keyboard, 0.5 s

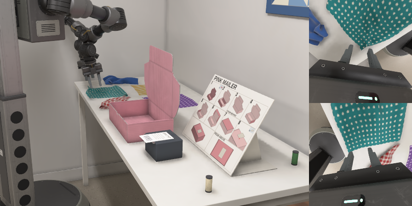R -338 555 2186, 17 98 7, 93 -18 32, 44. L -404 554 2378, 18 98 5, -54 14 -83, 44. Base. Camera 1412, 0 29 96, 100 -1 0

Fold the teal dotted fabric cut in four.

R> d14 r4 w5 k1 j2 L> d13 r3 w5 k4 q21 j1
